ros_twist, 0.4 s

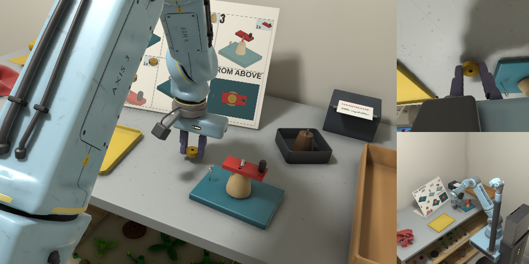R 567 40 848, 0 0 -100, 6 -100 0, 26. Base. Camera -37 -213 1287, 80 30 -52, 40 -92 7

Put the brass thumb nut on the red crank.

twist: {linear: {x: -0.013, y: -0.019, z: 0.190}, angular: {x: 0.00, y: -0.01, z: 0.35}}
gripper: {position: 0.000}
cmd_vel: {linear: {x: 0.000, y: 0.000}, angular: {z: 0.000}}
